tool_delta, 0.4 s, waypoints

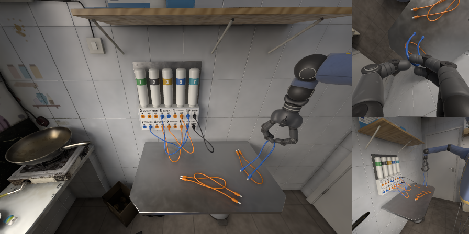R 491 442 496, 0 100 1, -65 0 76, 1, tips 0 -10 158, 15 6 160, -15 19 159. Base. Head 7 31. Camera 773, 0 51 86, 100 1 0

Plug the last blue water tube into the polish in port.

R500500500500500500499t500501499i500497498m500500500 B500500500 E500500
